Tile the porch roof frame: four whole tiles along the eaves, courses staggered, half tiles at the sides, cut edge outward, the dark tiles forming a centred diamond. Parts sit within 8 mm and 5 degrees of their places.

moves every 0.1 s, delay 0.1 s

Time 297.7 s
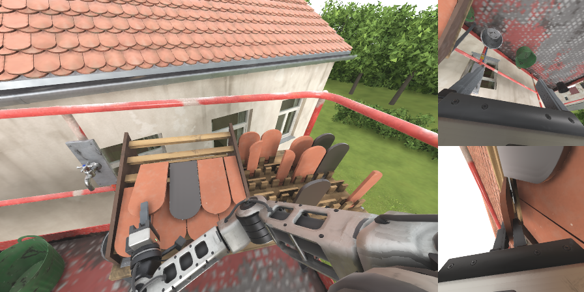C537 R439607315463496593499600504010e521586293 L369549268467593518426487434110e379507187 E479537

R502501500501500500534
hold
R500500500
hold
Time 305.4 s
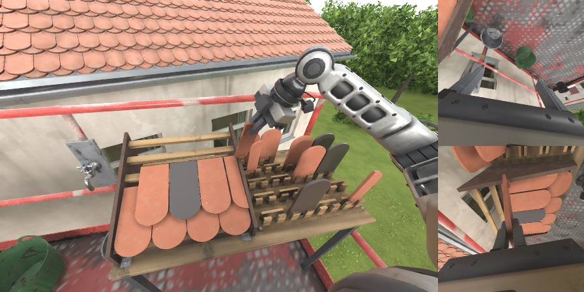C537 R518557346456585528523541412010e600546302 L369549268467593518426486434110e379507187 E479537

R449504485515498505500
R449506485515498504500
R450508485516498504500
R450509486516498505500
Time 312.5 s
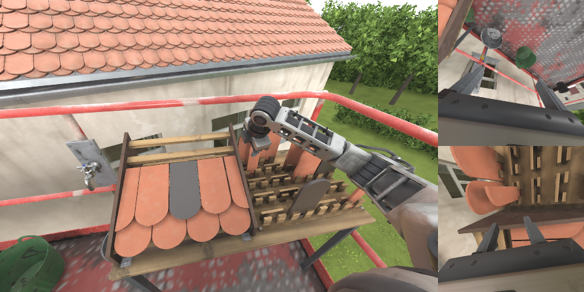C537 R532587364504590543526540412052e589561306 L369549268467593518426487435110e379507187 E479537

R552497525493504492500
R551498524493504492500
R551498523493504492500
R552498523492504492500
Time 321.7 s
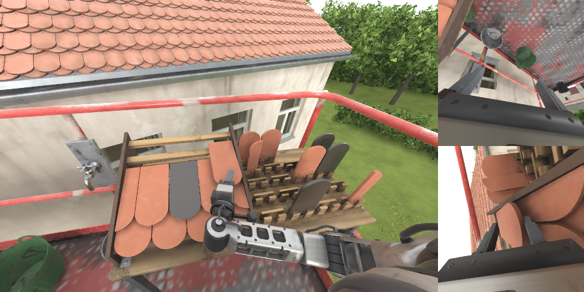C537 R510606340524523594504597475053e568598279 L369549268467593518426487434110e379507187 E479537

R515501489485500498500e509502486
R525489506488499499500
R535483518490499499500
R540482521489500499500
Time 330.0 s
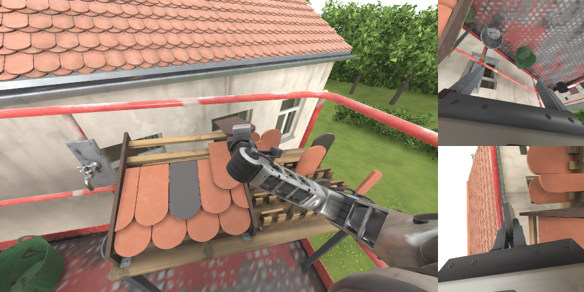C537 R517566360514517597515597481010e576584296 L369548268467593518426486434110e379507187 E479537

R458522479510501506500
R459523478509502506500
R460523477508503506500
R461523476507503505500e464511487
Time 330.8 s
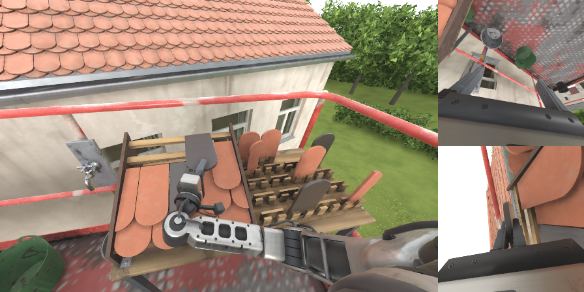C537 R484587341522500597500600500010e545599283 L369549268467593518426486434110e379507187 E479537

R492507491e491504488
R498501497
hold
hold
R499507503502500501500
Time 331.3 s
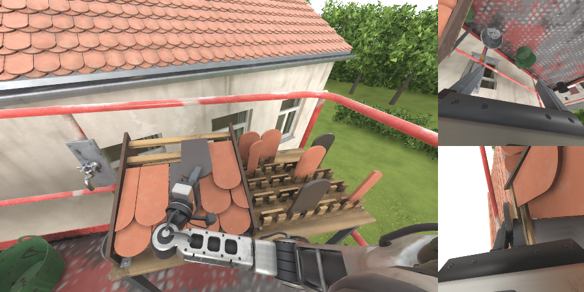C537 R481590337524499597500600501010e539601276 L369549268467593518426486434110e379507187 E479537

R498515506503500501500
R499517506503500501500
R500514503
R502510500
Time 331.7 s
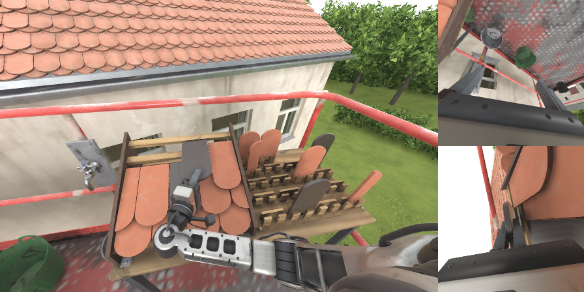C537 R481596339524498597499600502010e539601276 L369549268467593518426486434110e379507187 E479537

R503508499501500500540
R502504499502500500540
R501502499501500500528
hold
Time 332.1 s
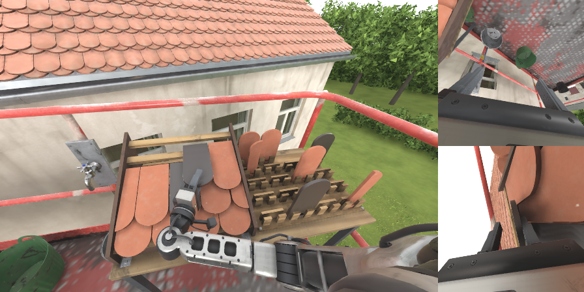C537 R482599339524497597499600503050e540601276 L369549268467593518426487434110e379507187 E479537

hold
hold
R500507501492500498500
R499513500484500497500
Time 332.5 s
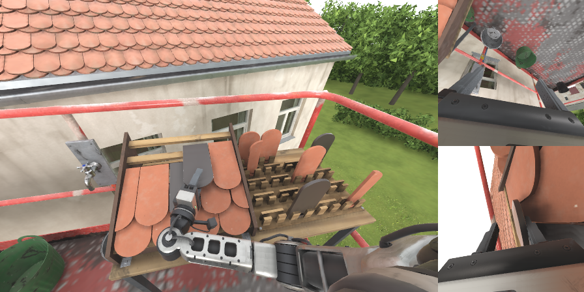C537 R482600339524498597499600502053e540601275 L369549268467593518426487434110e379507187 E479537

R500515492481500496500
R502515483481500496500
R505515477481501496500
R506512476482500497500
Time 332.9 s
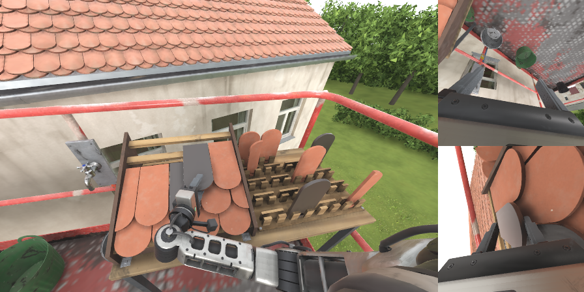C537 R482606335525523594505597475053e539602272 L369549268467593518426487434110e379507187 E479537

R508506485485497501500e508504485
R513500497488494505500e516505487
R523497508489492508500e530504493
R532496513489490509500
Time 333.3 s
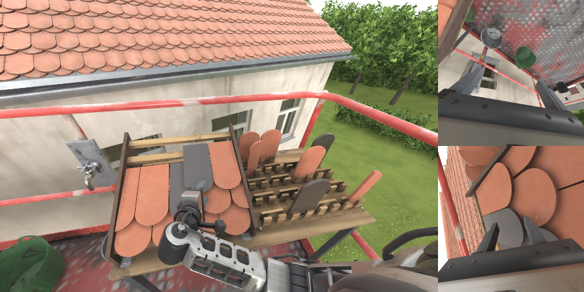C537 R486608330520541589505590457052e543604266 L369549268467593518426487434110e379507187 E479537

R538496514489488510500
R541495512488488510500
R543493510488489509500
R544491508488489509500
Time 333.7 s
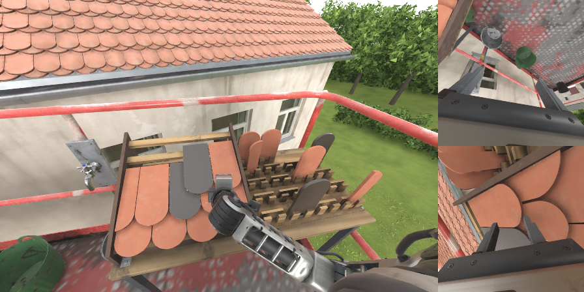C537 R503606336496559580500580441052e563603265 L369549268467593518426487435110e379507187 E479537

R544491505487490509500
R543490502487491508500
R541489499487491507500
R541488497487492506500
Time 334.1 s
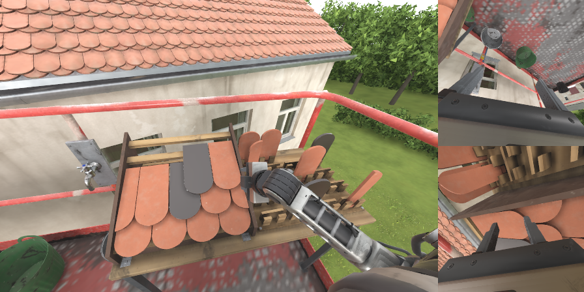C537 R522602338477571566501568427052e587594265 L369549268467593518426487435110e379507187 E479537

R539488496487493506500
R538487494487493505500e531471488
R540486492486494504500e523476487
R543485490485494503500e517481488
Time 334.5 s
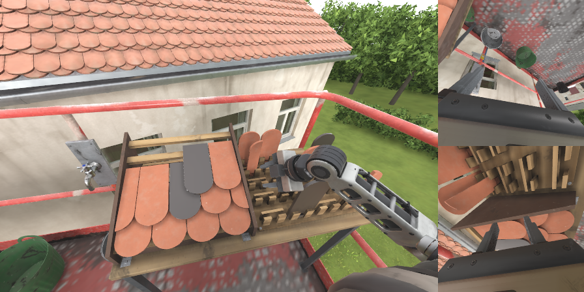C537 R539596335465580549505554416052e605579262 L369549268467593518426487435110e379507187 E479537

R546483488484494503500
R549482487482495502500e514480497
R549483487481496500500e514478503
R546486488481496499500
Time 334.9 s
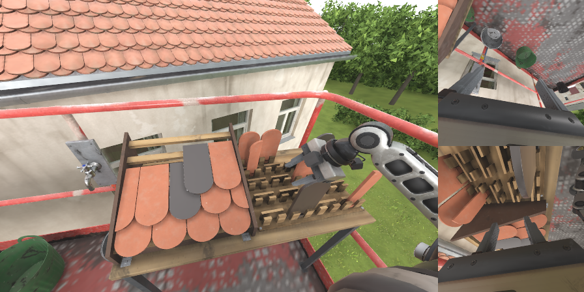C537 R559589330459588525511532406052e612571258 L369549268467593518426487435110e379507187 E479537

R541491490482497498500e509479510
R534495493483498497500e510475510
R523501495486498498500e510474508
R513504498489498500500e508478507
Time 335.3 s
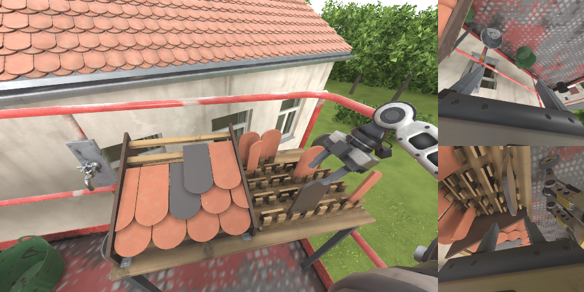C537 R575585327460592501516508402052e616562261 L369549268467593518426487434110e379507187 E479537

R506504499494499500500e504487504
hold
hold
hold
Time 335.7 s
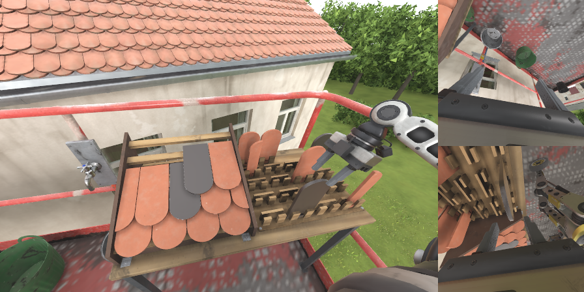C537 R577586326460591493517501402052e618556263 L369549268467593518426487434110e379507187 E479537

hold
R500518500
R499535501499500500500
R499537500
R500527500
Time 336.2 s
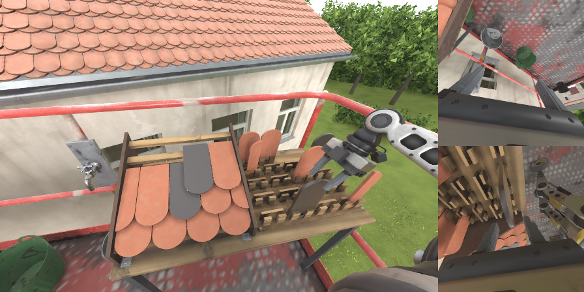C537 R577594326460591493517500402052e618557262 L369549268467593518426487434110e379507187 E479537

R500514500
hold
hold
R500500500500500500460
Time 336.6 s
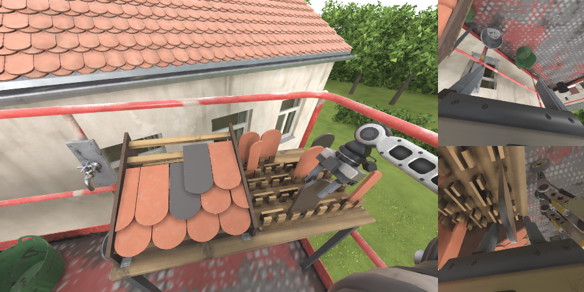C537 R577601326460591493517500401052e618559261 L369549268467593518426487434110e379507187 E479537

R500500500500500500460
R500500500500500500460
R500500500500500500477
hold
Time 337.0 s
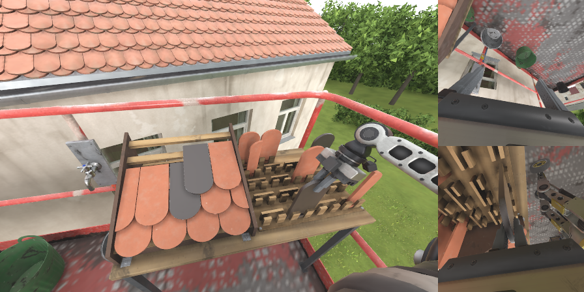C537 R577601326460591493517500401010e618559261 L369549268467593518426487434110e379507187 E479537

hold
R500498500
R500489500
R500477500
R500466500
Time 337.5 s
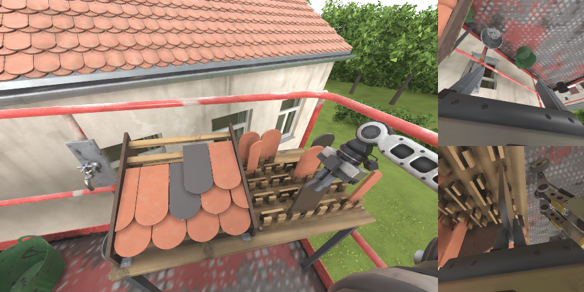C537 R577598326460591492517499401010e617559261 L369549268467593518426486435110e379507187 E479537

R500462501501500501500
R497466503506500504500
R494474505512500507500e498509492
R490479506515500509500
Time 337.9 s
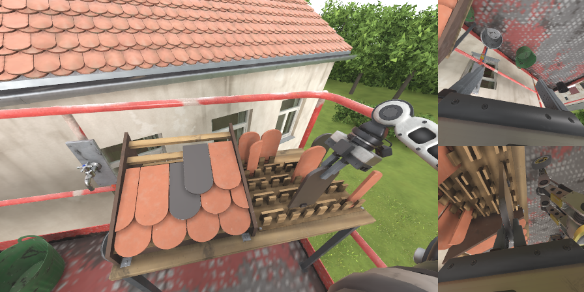C537 R576584327457590498517506402010e618557263 L369549268467593518426486434110e379507187 E479537

R486480507515500510500
R482479509514500512500
R478479511514501512500
R474479512514502512500
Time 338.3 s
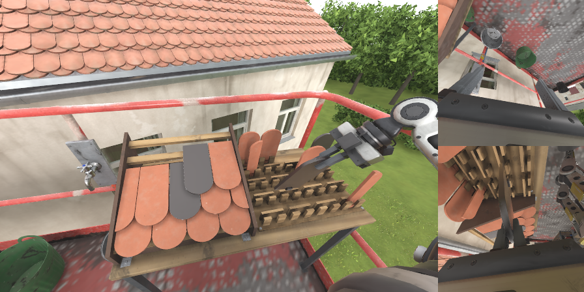C537 R570576331443581517514529405010e616564259 L369549268467593518426486434110e379507187 E479537

R469479512514502512500
R463479514515503512500
R458478515515503512500
R453479515514503510500e495506509
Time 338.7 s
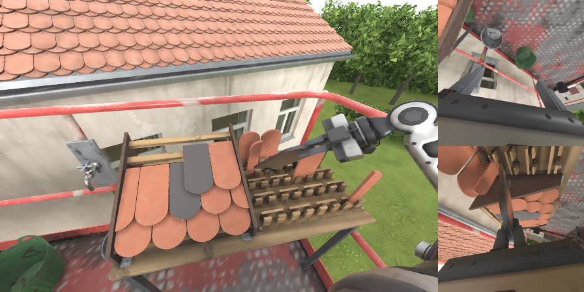C537 R556568336432564535503551414010e612570259 L369549268467593518426486434110e379507187 E479537

R450481515513504508500e498500513
R449483514512504507500e499496518
R449485513511504506500
R450487512511503504500
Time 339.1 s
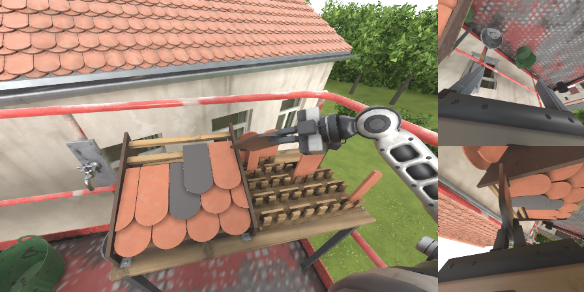C537 R537561342428551548494564423010e611571265 L369549268467593518426486434110e379507187 E479537

R452490510510503502500
R456493508509503501500e492491533
R458494506509502501500e480506533
R455496506510502500500e466523534
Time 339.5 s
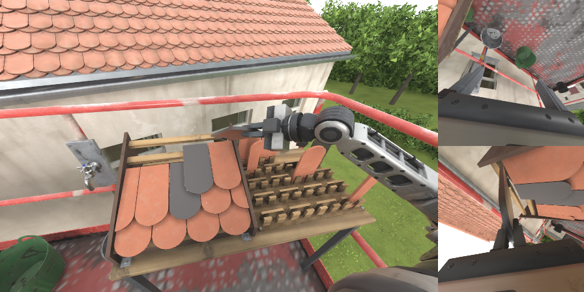C537 R515557347430541558488574434010e610565278 L369549268467593518426486434110e379507187 E479537

R451498505511503499500e452533534
R448500503511503498500e444536529
R447502502512503497500
R447505499513503497500
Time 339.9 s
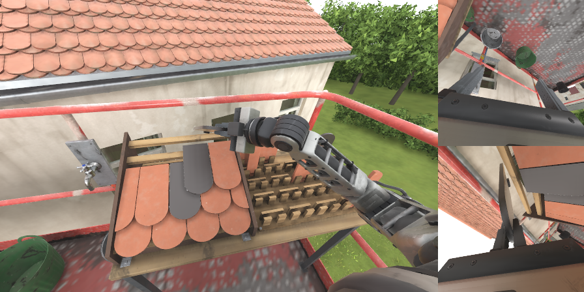C537 R494557349434534567487583446010e591577292 L369549268467593518426486434110e379507187 E479537

R448508496514503496500
R450512493514503495500
R452516491515503495500
R456521487516502495500
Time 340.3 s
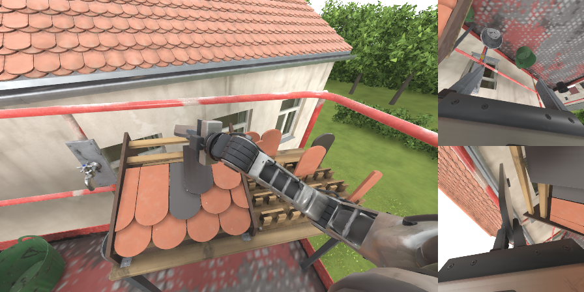C537 R474561348438525575490591461010e567588296 L369549268467593518426486434110e379507187 E479537

R459526483517502495500
R465531480517502495500
R470534477517501496500
R479535477515501497500
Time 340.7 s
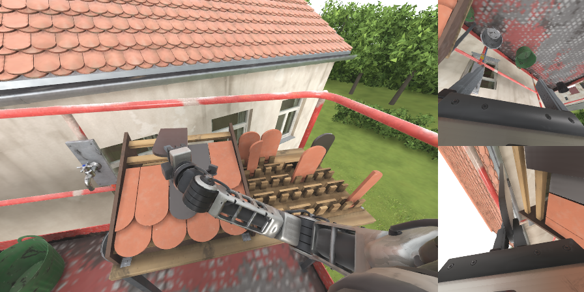C537 R455574341443509582497599486010e553596287 L369549268467593518426486434110e379507187 E479537

R486535479512500498500
R493530484508500498500
R497524489505500499500
R500512495
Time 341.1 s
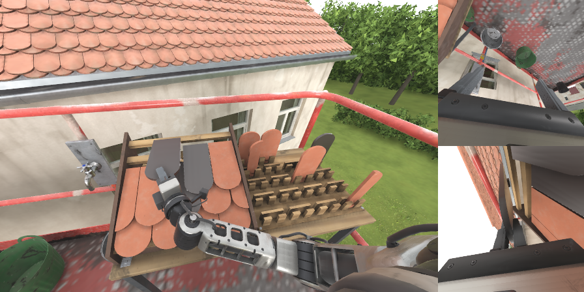C537 R450588333444500583500600500010e551602276 L369549268467593518426486434110e379507187 E479537

R500504498
hold
hold
R499504503503501501500
R498511506
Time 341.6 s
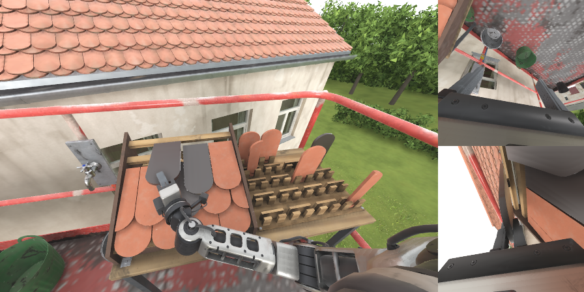C537 R450591332443499583500600501010e551602274 L369549268467593518426487434110e379507187 E479537

R499515506
R500513504502500500500
R502511501
R503508498502500500540
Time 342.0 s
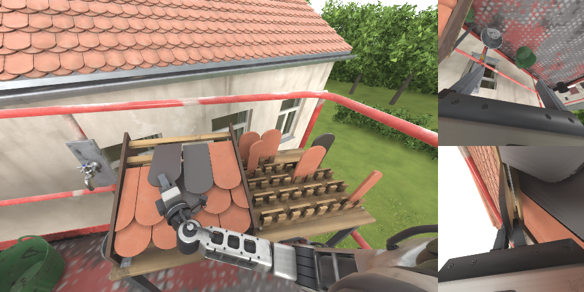C537 R449597334444498583499600502010e550602274 L369549268467593518426487435110e379507187 E479537

R502504498501500500540
R501501499501500501531
hold
hold
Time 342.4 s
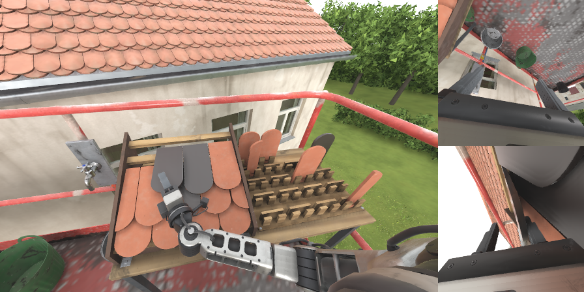C537 R450599334444497583499600503053e551603273 L369549268467593518426487434110e379507187 E479537

hold
R500505500496500499500
R500509501491500498500
R499510501490499498500
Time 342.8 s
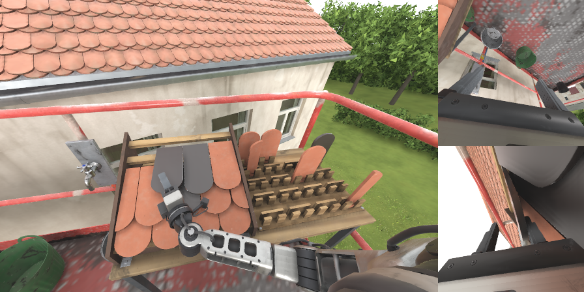C537 R450599334444496583499600504053e551603273 L369549268467593518426487434110e379507187 E479537

R500509499489499497500
R502511492486500497500e502500501
R503513483483500497500e502501498
R504514477482500497500e502502494
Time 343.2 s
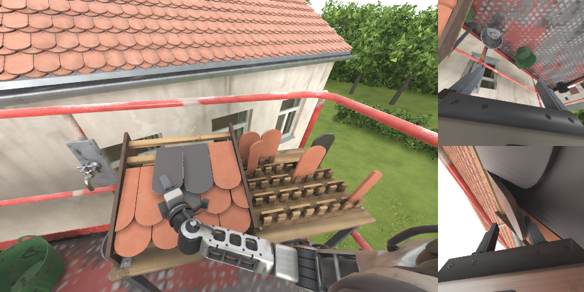C537 R450604333444514582503599484053e551603273 L369549268467593518426487435110e379507187 E479537

R507512477482500497500
R515503491486497498500
R526493508490494499500
R535488521491493500500
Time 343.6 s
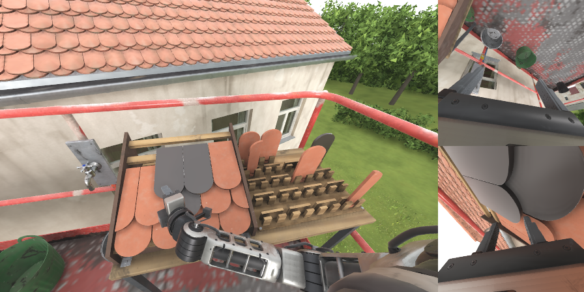C537 R452608325444534575506593463052e554603272 L369549268467593518426487434110e379507187 E479537

R540487524490492500500
R542488525490493499500
R542489526490493498500
R543490526489494497500
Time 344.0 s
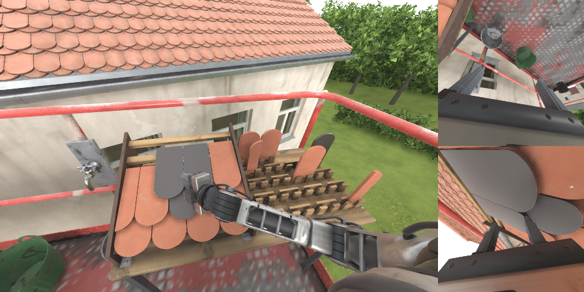C537 R470603334437546562513586450052e573593284 L369549268467593518426487435110e379507187 E479537

R544490525489495497500
R544491523489496496500
R545492523489496495500
R546493523488497494500
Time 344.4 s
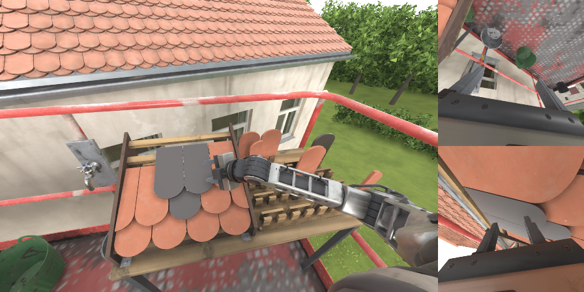C537 R489598345435557549521576439052e592574294 L369549268467593518426487435110e379507187 E479537

R547493522488498494500
R548493521488499493500
R549493520489499493500
R549494519489500493500
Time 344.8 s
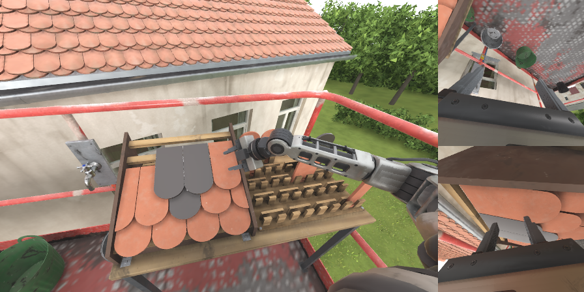C537 R509595355439571537529563428052e603557295 L369549268467593518426487434110e379507187 E479537

R549494517489501493500
R550494516489501492500
R551495515489502491500
R552495514490503491500
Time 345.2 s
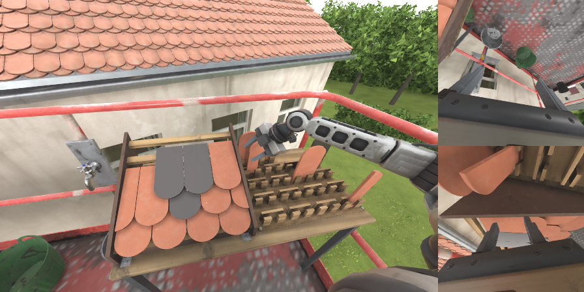C537 R531592363448582525534547419052e606550294 L369549268467593518426487434110e379507187 E479537

R553494513490504492500
R553494512490505492500
R553495510490505492500
R554496508491506491500
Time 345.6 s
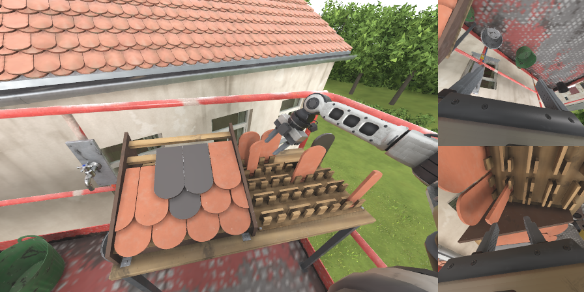C537 R553590368459590514534530411052e606547295 L369549268467593518426487434110e379507187 E479537

R554496507491506492500
R554496505492507492500
R554496504492507493500
R551497502493507493500
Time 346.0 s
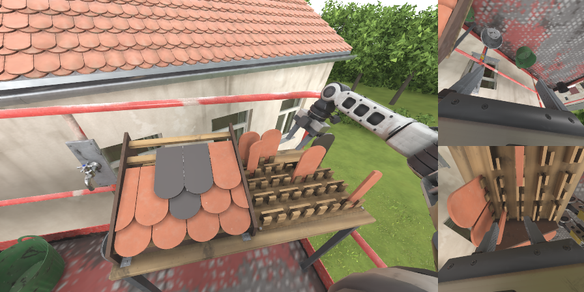C537 R576587371470595505529514405052e605545298 L369549268467593518426487434110e379507187 E479537

R546498500493507494500
R538499499494506495500
R529501499496504496500
R516501500498502498500
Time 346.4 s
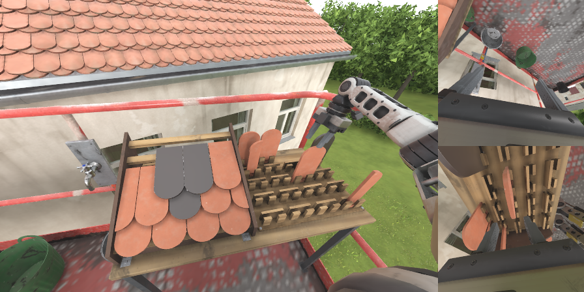C537 R596586371477597497520502402052e602543301 L369549268467593518426487434110e379507187 E479537

R505501500499501499500
R500500500
hold
R500503500
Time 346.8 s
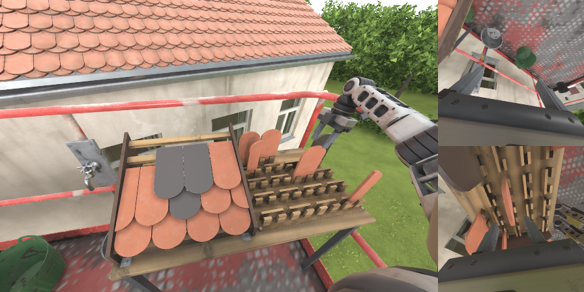C537 R600587371479598496518499402052e601542303 L369549268467593518426487434110e379507187 E479537

R499518500
R499533500
R499535501
R500526501501500500500
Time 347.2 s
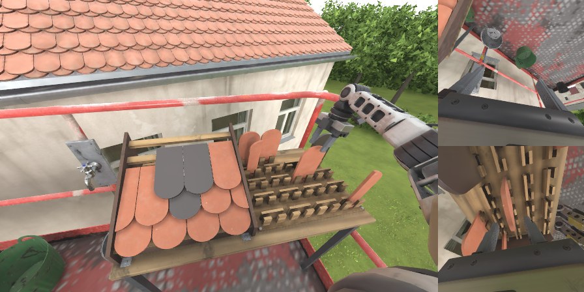C537 R600594371480598496518499402052e601545302 L369549268467593518426487434110e379507187 E479537

R500513500e502501498
hold
R500500500
R500501500500500500460
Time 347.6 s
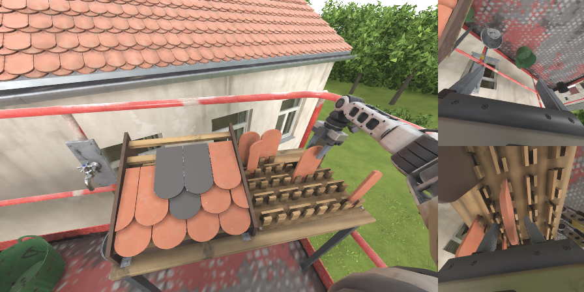C537 R600601371480598496518500402052e601546301 L369549268467593518426487434110e379507187 E479537

R500500500500500500460
R500500500500500500460
R500500500500500500477
R500500500
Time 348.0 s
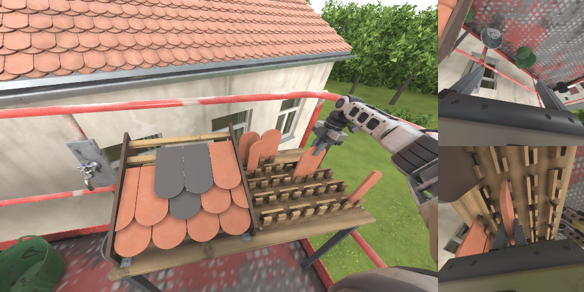C537 R600601371479598497518500402012e601547301 L369549268467593518426487434110e379507187 E479537

hold
R500498500
R500489500
R500478500
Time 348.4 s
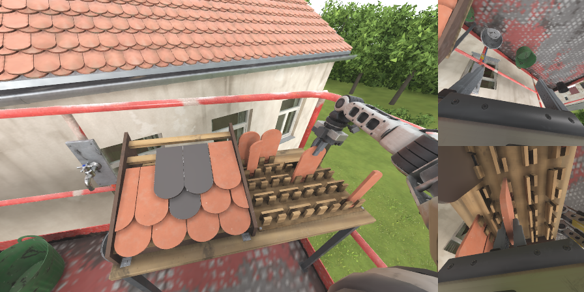C537 R600601371480598496518500402010e601546301 L369549268467593518426486435110e379507187 E479537

R500466500
R498458501501500500500
R493454503504501499500
R485453505508502498500
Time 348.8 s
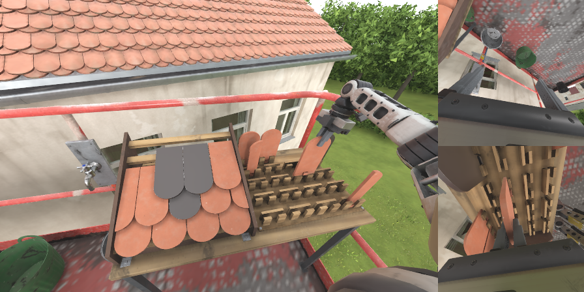C537 R600589371480598497518500402010e602543302 L369548268467593518426486434110e379507187 E479537

R476453507511502498500
R469454508512501498500
R463457508514500498500
R459461508516499498500
